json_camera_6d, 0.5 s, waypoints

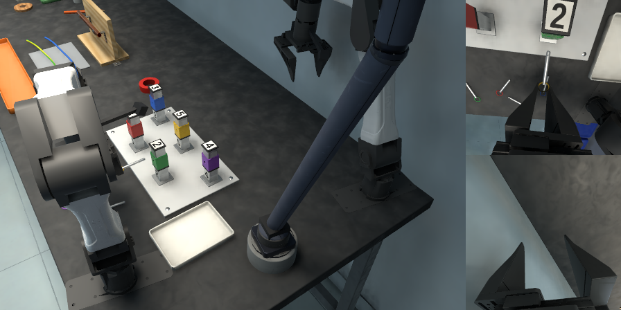R 198 -216 1119, -3 70 71, -94 22 -26, 75. L -249 28 899, 8 69 72, 48 61 -63, 19. Camera 733, 0 -73 -69
{"right": {"position": [0.198, -0.216, 1.119], "rotation": [0.337, 0.679, -0.652, -0.941, 0.222, -0.255], "gripper": 0.075}, "left": {"position": [-0.249, 0.028, 0.899], "rotation": [0.872, -0.395, 0.289, 0.484, 0.605, -0.633], "gripper": 0.019}}

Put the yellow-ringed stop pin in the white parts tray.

{"right": {"position": [0.198, -0.216, 1.119], "rotation": [0.337, 0.679, -0.652, -0.941, 0.222, -0.256], "gripper": 0.075}, "left": {"position": [-0.127, 0.082, 0.858], "rotation": [0.997, 0.027, -0.079, -0.078, 0.642, -0.762], "gripper": 0.009}}
